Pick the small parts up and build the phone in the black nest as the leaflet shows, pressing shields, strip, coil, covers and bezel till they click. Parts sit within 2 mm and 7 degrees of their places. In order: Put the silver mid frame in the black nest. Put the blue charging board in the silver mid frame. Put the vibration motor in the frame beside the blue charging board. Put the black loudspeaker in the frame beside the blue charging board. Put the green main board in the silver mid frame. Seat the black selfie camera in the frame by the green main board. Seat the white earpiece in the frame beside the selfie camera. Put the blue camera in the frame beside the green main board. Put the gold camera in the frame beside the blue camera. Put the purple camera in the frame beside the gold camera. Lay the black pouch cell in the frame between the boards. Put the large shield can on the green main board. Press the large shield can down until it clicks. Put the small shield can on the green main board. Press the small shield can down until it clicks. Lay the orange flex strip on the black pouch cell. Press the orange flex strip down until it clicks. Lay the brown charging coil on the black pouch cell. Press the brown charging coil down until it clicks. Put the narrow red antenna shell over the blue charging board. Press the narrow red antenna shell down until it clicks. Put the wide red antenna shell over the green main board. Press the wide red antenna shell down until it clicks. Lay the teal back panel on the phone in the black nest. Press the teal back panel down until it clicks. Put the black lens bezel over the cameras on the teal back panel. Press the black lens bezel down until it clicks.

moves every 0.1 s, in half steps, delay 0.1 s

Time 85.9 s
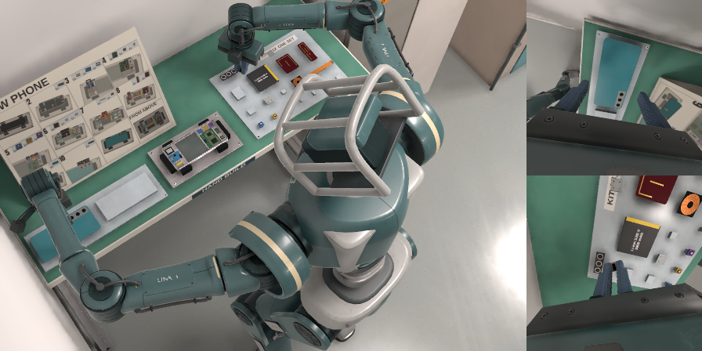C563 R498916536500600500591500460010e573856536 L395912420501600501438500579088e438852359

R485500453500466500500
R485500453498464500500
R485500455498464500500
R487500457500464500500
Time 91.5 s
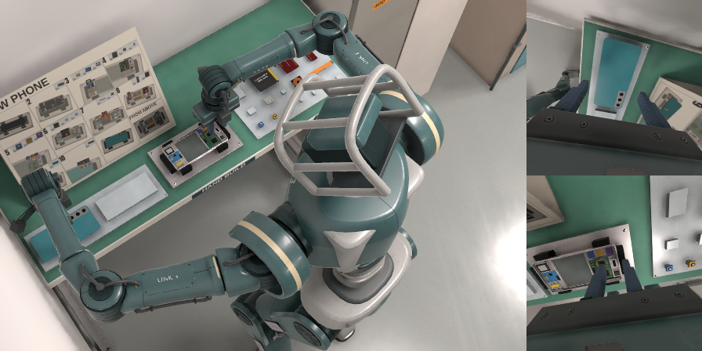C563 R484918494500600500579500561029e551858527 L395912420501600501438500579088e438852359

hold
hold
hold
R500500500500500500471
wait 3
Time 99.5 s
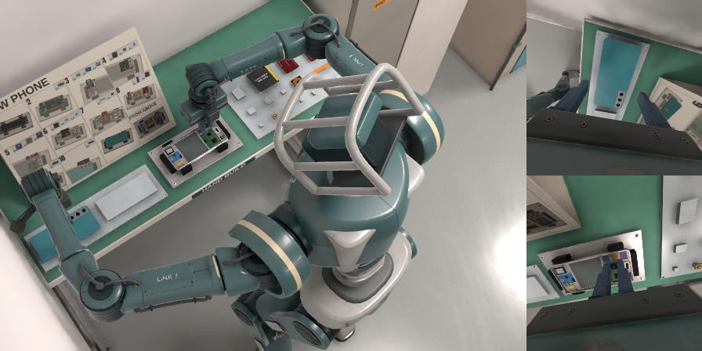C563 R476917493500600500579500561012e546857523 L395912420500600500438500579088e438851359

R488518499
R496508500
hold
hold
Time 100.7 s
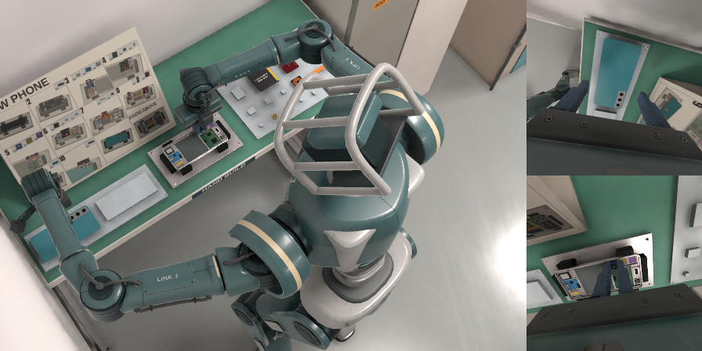C563 R473920493500600500579500561012e543859520 L395912420501600501438500579088e438851359

R500502500
R500502500
hold
hold
hold
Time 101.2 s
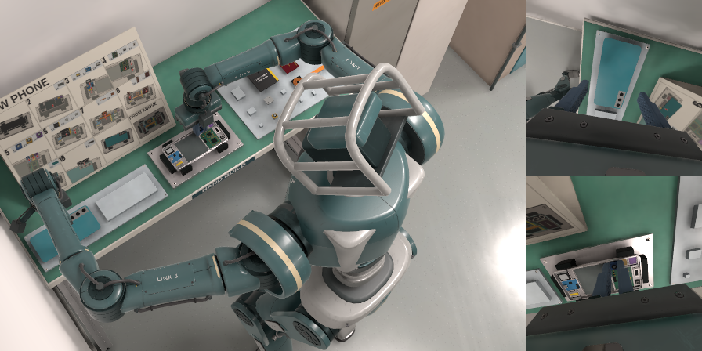C563 R473921493500600500579500562012e543859520 L395912420500600501438500579088e438851359

hold
hold
hold
R500500500500500500505
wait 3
R500498500500500500514
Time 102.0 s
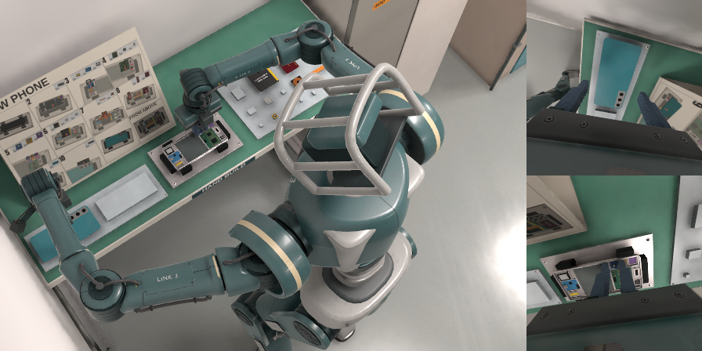C563 R473921493500600500579500562017e543859520 L395912420500600501438500579088e438851359

R500494500
R500488500
R500488500
R500490500
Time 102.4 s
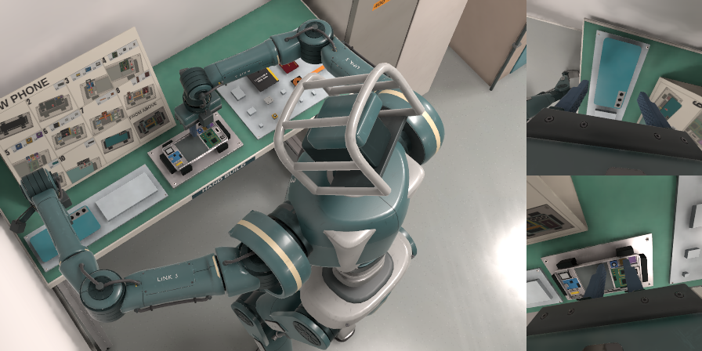C563 R473920493500600500579500562031e543859520 L395912420501600501438500579088e438851359

hold
hold
hold
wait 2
R506492502500500500494
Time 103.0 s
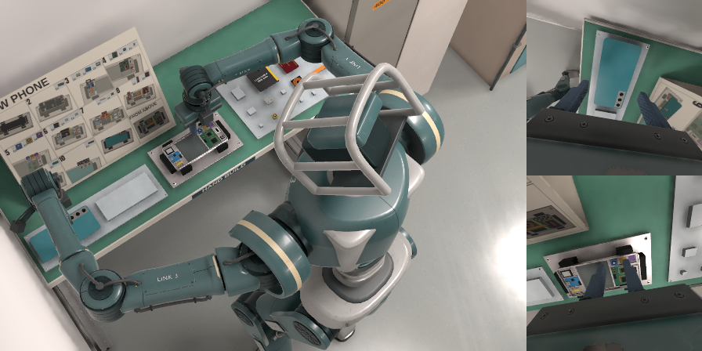C563 R473918493500600500579500562031e543858520 L395912420500600501438500579088e438851359

R516486505
R539486513
R563490520
R580496526
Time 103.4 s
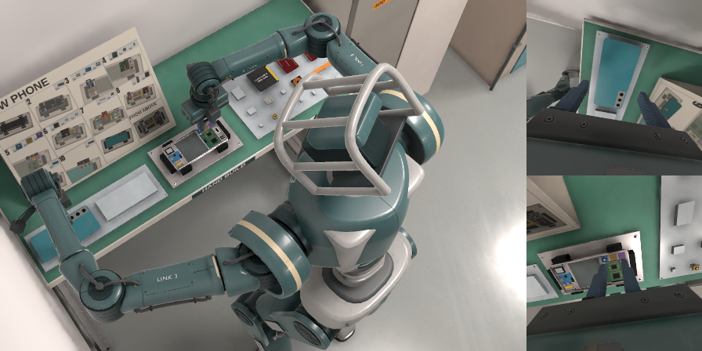C563 R480916495500600500579500562025e547857523 L395912420501600501438500579088e438851359

R590500528
R596500531498502498500
R596500529
R596504529
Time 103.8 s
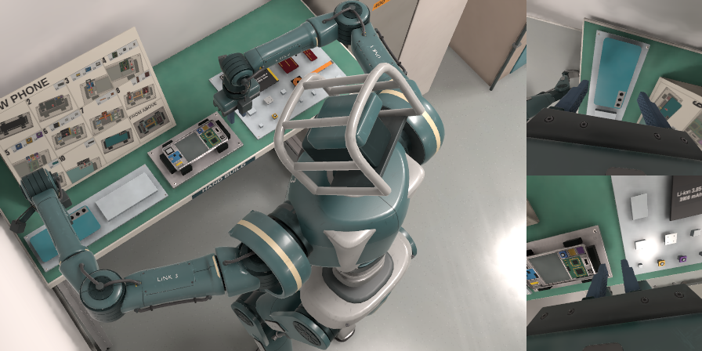C563 R499915501499600500579500561025e564856533 L395912420501600501438500579088e438851359

R592506528
R580514526
R565522520
R539528513
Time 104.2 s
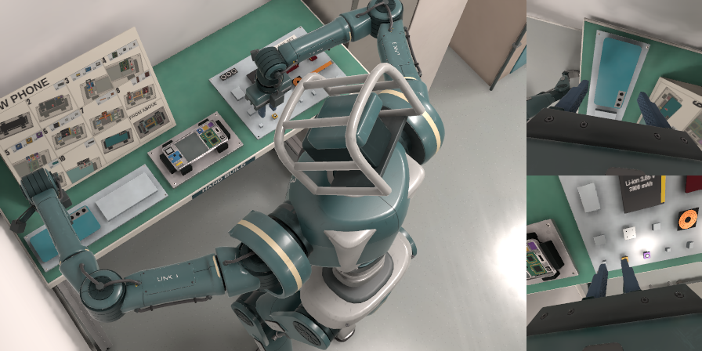C563 R518918507500600500579500561025e584856538 L395912420501600501438500579088e438851359

R516530505
R504522502
hold
R500502500
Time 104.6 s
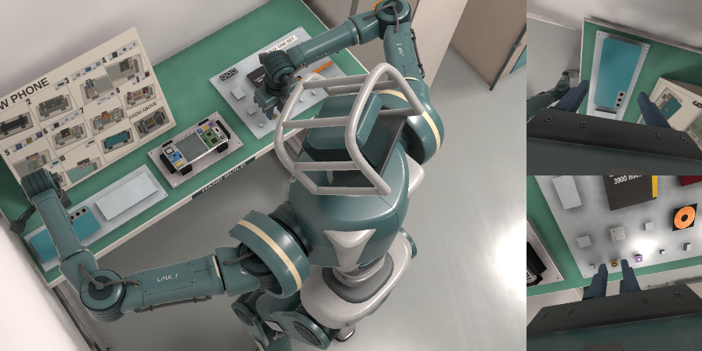C563 R522923508500600500579500561025e590858538 L395912420501600501438500579088e438851359

hold
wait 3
R500504500500500500496
R500508500
R500512500500502500500
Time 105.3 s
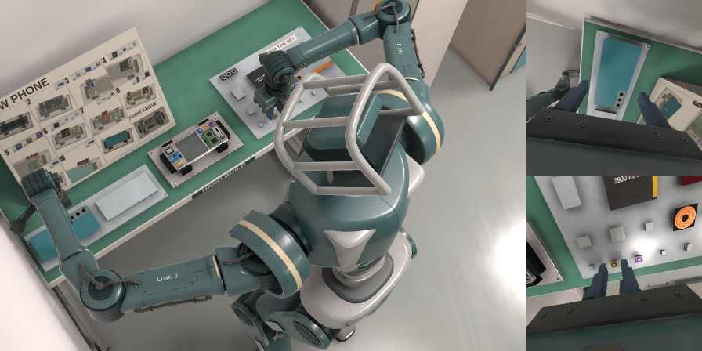C563 R522923508500600500579500561021e590859538 L395912420500600501438500579088e438851359

R500512500
hold
R500502500
hold
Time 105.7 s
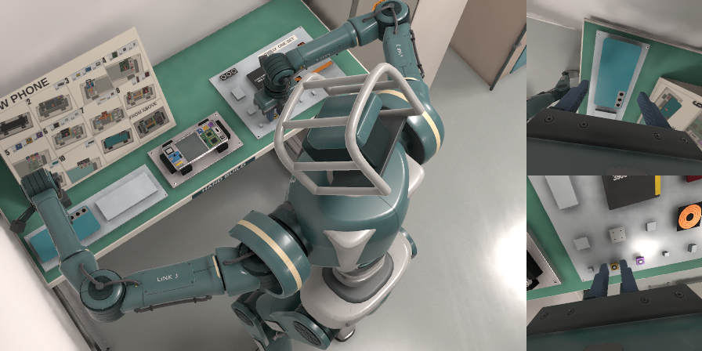C563 R522925508500600500580500560021e590860538 L395912420500600501438500579088e438851359

R500500500500500500488
hold
hold
hold
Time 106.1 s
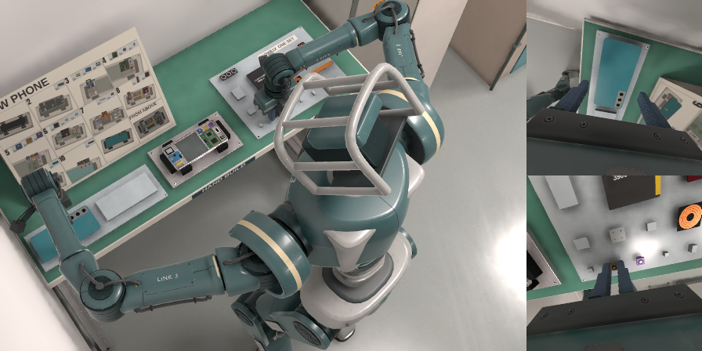C563 R522925508500600500580500560012e590860538 L395912420500600501438500579088e438851359

hold
hold
R500488500
R498476498e496484502
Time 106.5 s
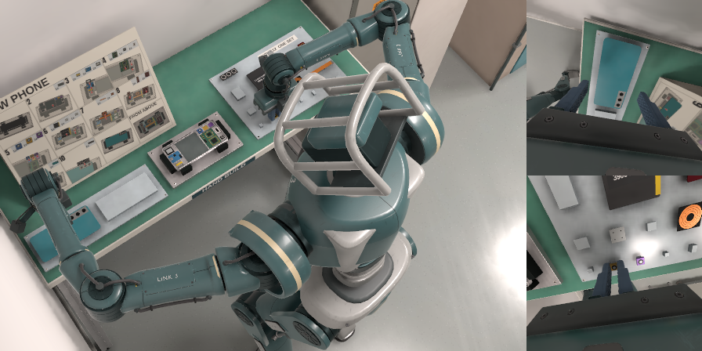C563 R522925508500600500580500560012e590860538 L395912420501600501438500579088e438851359

R480464495e482478503
R459458489
R431468481
R413484476
